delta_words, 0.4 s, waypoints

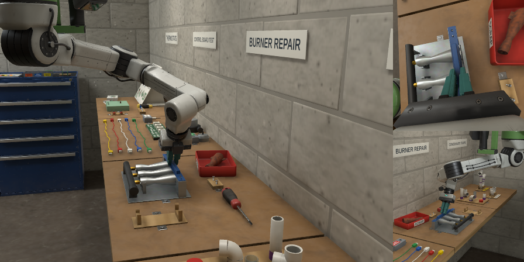R -76 405 1266, -13 85 50, 97 0 25, 11. Base. Camera 481, 0 23 97, 100 -1 0

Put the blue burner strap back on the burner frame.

R right 0 tipaway 0 open 17 B500500500
